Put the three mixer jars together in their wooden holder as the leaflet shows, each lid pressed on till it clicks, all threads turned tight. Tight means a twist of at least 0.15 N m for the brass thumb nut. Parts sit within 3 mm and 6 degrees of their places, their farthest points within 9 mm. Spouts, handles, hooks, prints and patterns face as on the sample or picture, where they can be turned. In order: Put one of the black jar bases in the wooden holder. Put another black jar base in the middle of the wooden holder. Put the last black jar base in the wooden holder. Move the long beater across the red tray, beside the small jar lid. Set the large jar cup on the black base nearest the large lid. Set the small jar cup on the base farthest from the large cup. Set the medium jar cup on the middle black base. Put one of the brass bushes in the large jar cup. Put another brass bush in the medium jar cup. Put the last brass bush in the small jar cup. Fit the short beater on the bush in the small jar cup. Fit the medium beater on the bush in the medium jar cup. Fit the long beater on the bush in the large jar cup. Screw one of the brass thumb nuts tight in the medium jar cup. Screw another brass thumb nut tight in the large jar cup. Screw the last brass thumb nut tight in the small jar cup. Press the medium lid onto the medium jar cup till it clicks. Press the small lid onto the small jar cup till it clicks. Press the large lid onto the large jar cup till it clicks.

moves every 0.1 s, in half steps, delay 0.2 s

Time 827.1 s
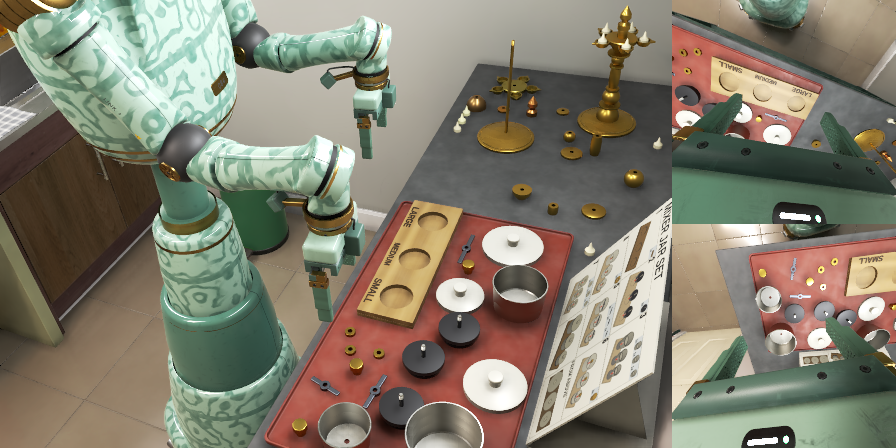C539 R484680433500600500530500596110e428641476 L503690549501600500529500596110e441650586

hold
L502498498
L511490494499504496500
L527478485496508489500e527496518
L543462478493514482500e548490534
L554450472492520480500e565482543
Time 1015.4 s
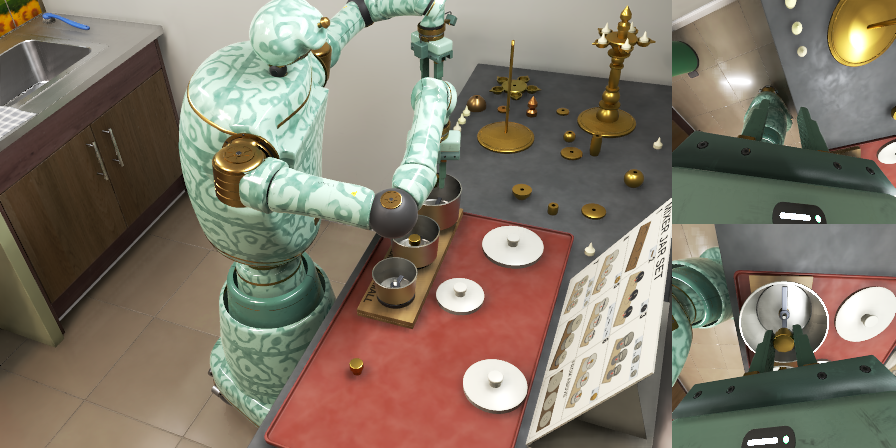C539 R534729560500600500599500484025e508695496 L543720659500600500556500417040e501688713

R500540500
R500546500
R498544500
R498538500
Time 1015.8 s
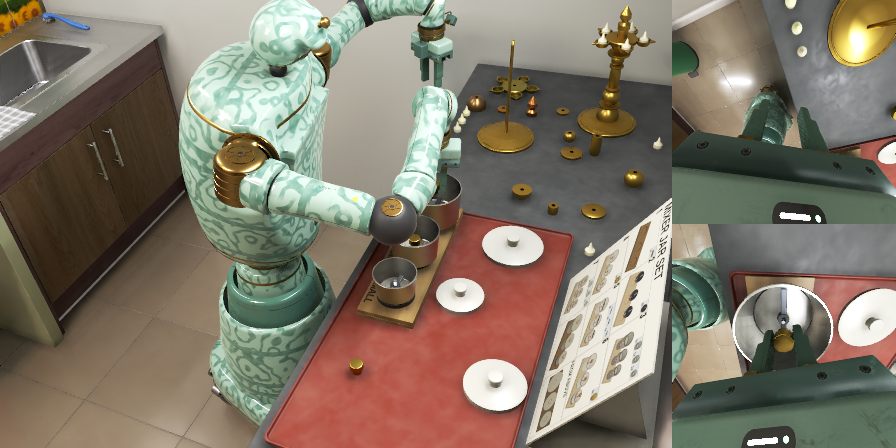C539 R534735560500600500599500484025e507700496 L543720659500600500556500417040e501688713

R498530500
R498522500
R500516500
R500512500
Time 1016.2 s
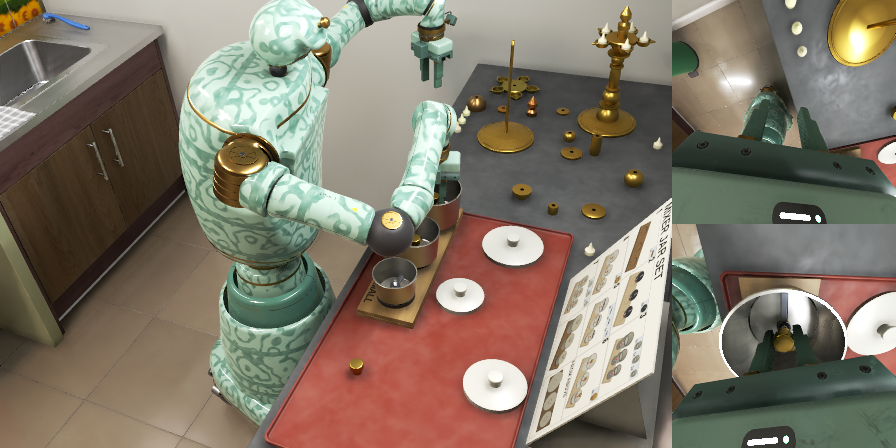C539 R534743560500600500599500484025e506707496 L543720659500600500556500417040e501688713

hold
R498502500
hold
hold
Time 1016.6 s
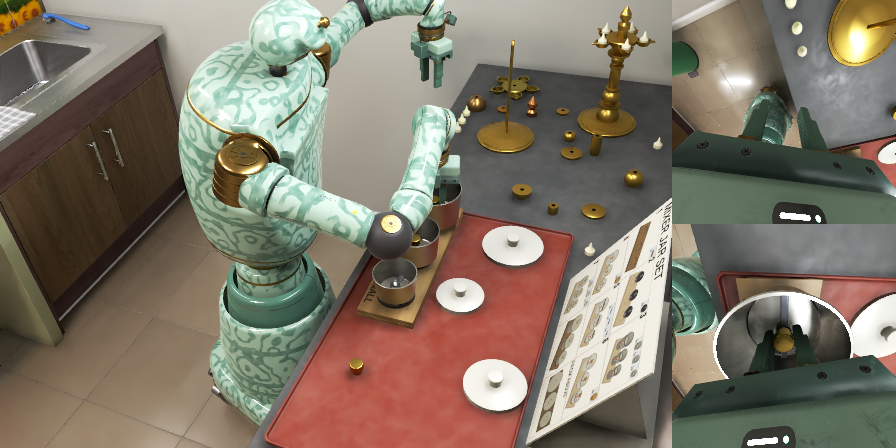C539 R534745560501600500599499483025e505709497 L543720659500600500556500417040e501688713

R500504500 L500500480495494503460
R500504500500508502500 L500500457489490506500
R500506500500546502500 L502504435484486509500
R498506500500588500500 L502506425480484510500
R498506500500610500500e504470489 L502506419479482512500
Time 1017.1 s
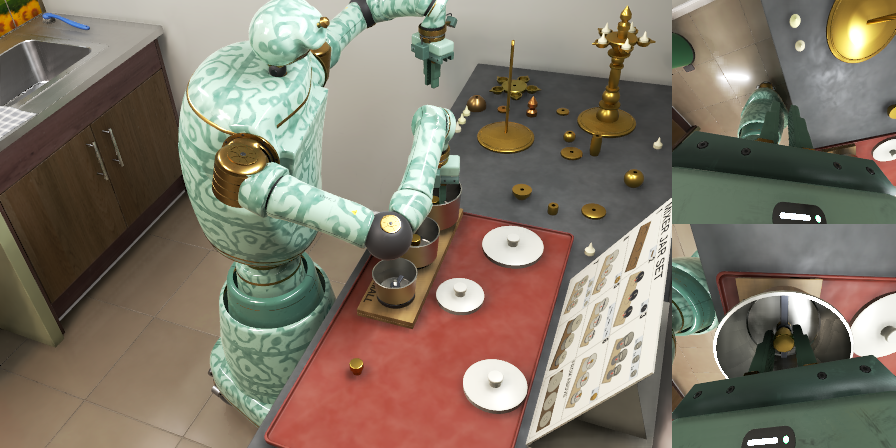C539 R534745560501600500598499482025e505709497 L543720655498600496558498419000e503688712

R500506500500616500500 L502506417479482512500
R500506498500618500500 L502506415479482514500
R500506498500618500500 L504506415479480514500
R500506498498616500500 L504508417479480514500
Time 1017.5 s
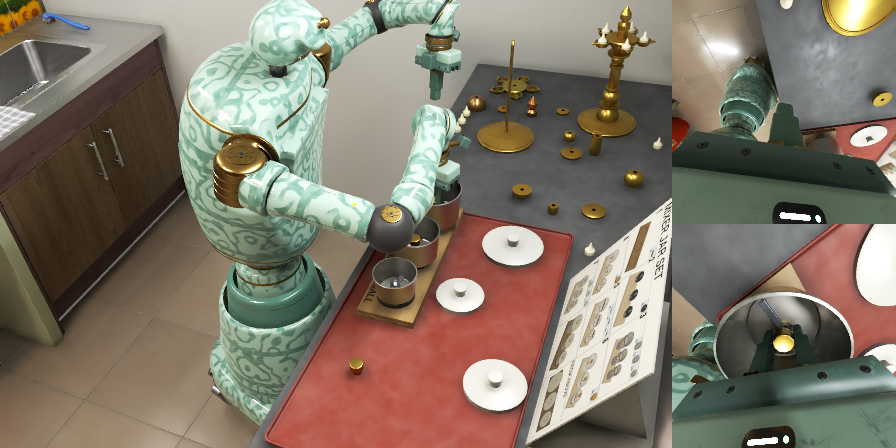C539 R534745560500600500563500423025e506702495 L544721638491598482568493427000e512691706

R500504498498618500500e501466496 L502508417479482516500
R500504498498620500500 L502506417479482516500
R500504498500618500500 L502506417480484517500
R500504498498616500500 L504508417480484519500
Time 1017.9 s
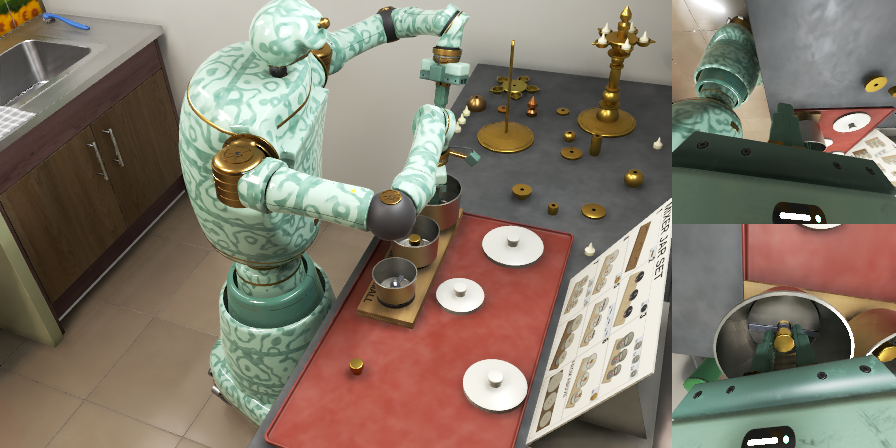C539 R534745560500600500485500401025e507694493 L544723621484593466579491439000e520695700

R501504496498618500500 L504508415480482519500
R501504496498618500500 L504508417480482519500
R501504496498618500500 L501508421482484519500
R501504496498618500500 L502506437487488516500
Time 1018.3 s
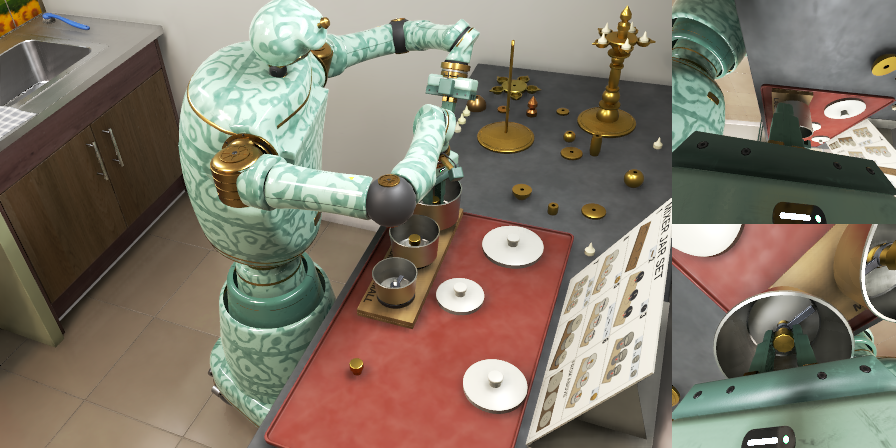C539 R534745561500600500417500444025e507685494 L545724604477584452586494450000e526701691

R501504496498618500500 L502504458490492510500
R499504496498618500500 L500502478
R499504496498618498500 L502500492498498502500
R499504496498618498500
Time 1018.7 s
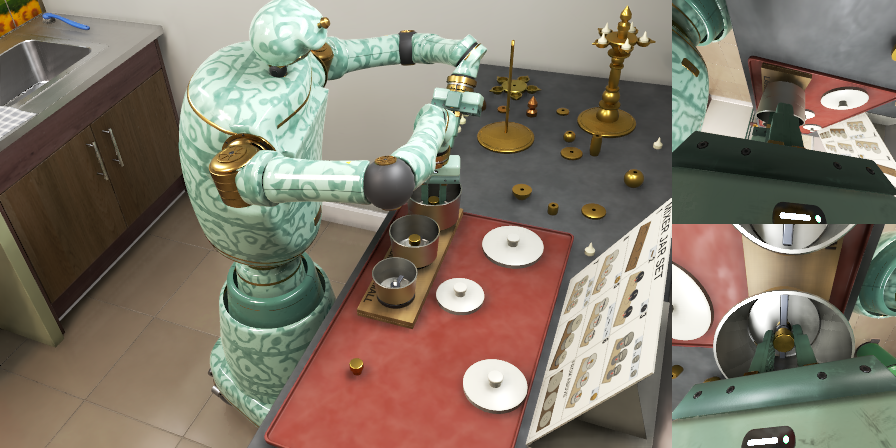C539 R534745561500600500403500524025e507676495 L545726590473576441591500458000e530706685

R501504496498616498500
R500504498498616500500
R500504498498616500500
R498504498498618500500
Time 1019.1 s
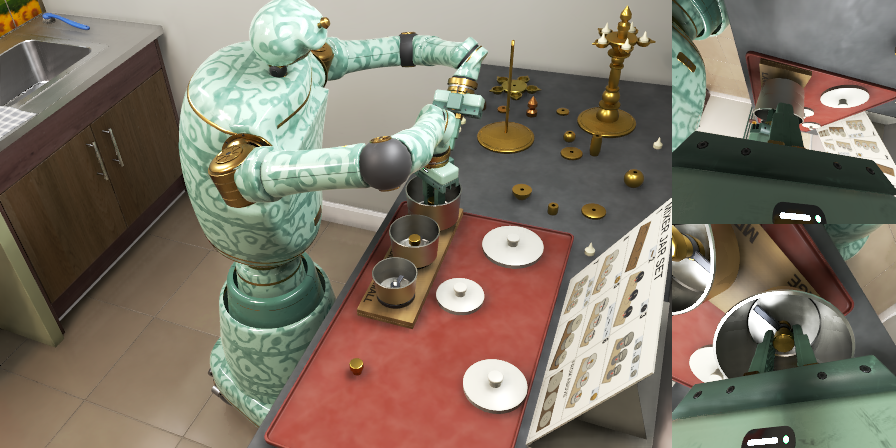C539 R534745560500600500453500588025e506667498 L546726589473575440591500459000e530706684

R498504498498618500500
R498502498498618500500
R500502498498618500500
R500502498498618500500
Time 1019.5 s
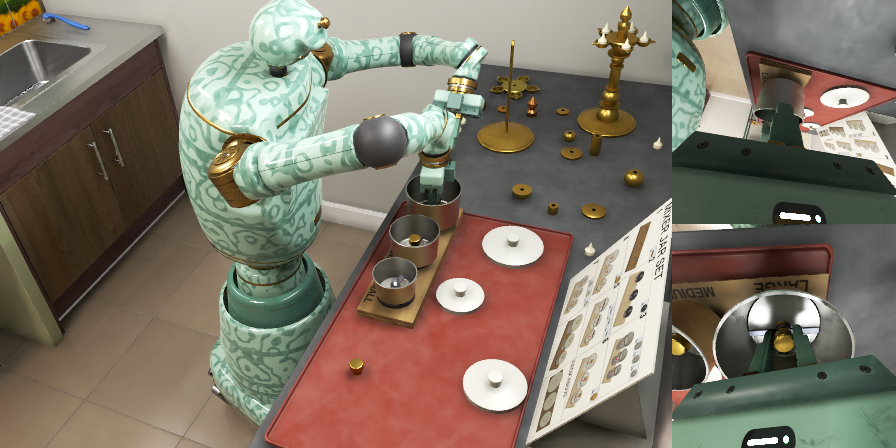C539 R534745560500600501533499594025e504659502 L546726589473575440591500459000e530706684

R500502498498618500500
R500502498498618500500
R500502498498608500500
R500502498498570500500
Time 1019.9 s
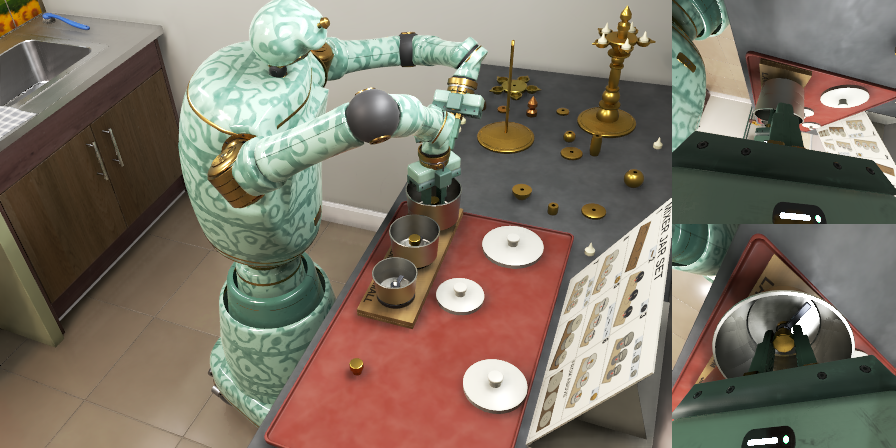C539 R534745560500600501593500538025e502650510 L545726589473575440591500459000e530706684

hold
hold
hold
R500500498
